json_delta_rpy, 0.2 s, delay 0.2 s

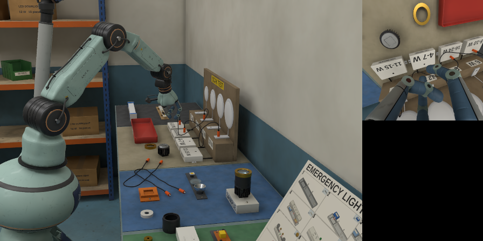R 476 425 169, 22 26 -94, 60 72 35, 26, tips 0 28 103, 15 9 146, -15 9 146. Base. Camera 180 -1383 673, 18 95 -27, 98 -19 0

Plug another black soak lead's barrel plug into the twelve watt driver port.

{"arm": {"position": {"x": -10.7, "y": -57.3, "z": -0.2}, "rotation": {"roll": -8.7, "pitch": 4.6, "yaw": 9.6}}}
